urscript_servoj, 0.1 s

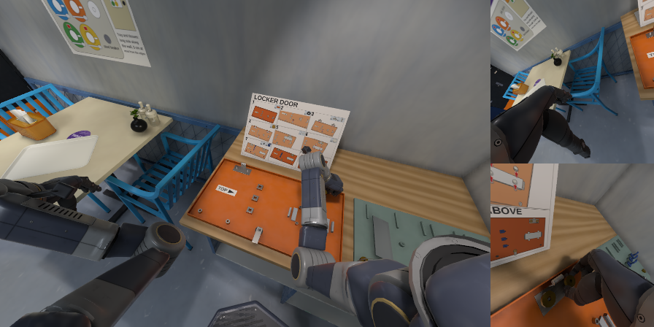R joints 0 27 20 76 -44 -89 70, 484 -421 25, 0 0 -100, -5 -100 0, 9, tips 15 31 124, 15 65 125, 6 45 63, -10 43 56, -22 41 51. L joints -12 50 55 113 -17 -114 -53, 449 350 222, 0 0 -100, -100 0 0, 96, tips 15 12 123, 21 -106 124, 4 -106 125, -13 -107 122, -28 -104 102. Torso joints 606. Base. Camera 112 -16 668, 67 -13 -73, -19 -98 0
servoj([0.0053, 0.4764, 0.3471, 1.3286, -0.7749, -1.5576, 1.2130]) # right
rq_move(231) # right
set_thumb([0.015, 0.031, 0.124]) # right
set_index([0.015, 0.065, 0.125]) # right
set_middle([0.006, 0.045, 0.063]) # right
set_ring([-0.010, 0.043, 0.056]) # right
set_little([-0.022, 0.041, 0.051]) # right
servoj([-0.2044, 0.8715, 0.9629, 1.9774, -0.2896, -1.9931, -0.9320]) # left
rq_move(0) # left
set_thumb([0.015, 0.012, 0.123]) # left
set_index([0.021, -0.106, 0.124]) # left
set_middle([0.004, -0.106, 0.125]) # left
set_ring([-0.013, -0.107, 0.122]) # left
set_little([-0.028, -0.104, 0.102]) # left
set_torso([0.606])
set_base([0.000, 0.000, 0.0000])

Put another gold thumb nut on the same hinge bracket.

servoj([0.0054, 0.4774, 0.3473, 1.3280, -0.7745, -1.5579, 1.2120]) # right
rq_move(220) # right
set_thumb([0.014, 0.029, 0.124]) # right
set_index([0.015, 0.067, 0.125]) # right
set_middle([0.006, 0.045, 0.062]) # right
set_ring([-0.010, 0.042, 0.056]) # right
set_little([-0.021, 0.041, 0.052]) # right
set_base([0.000, 0.000, -0.0002])
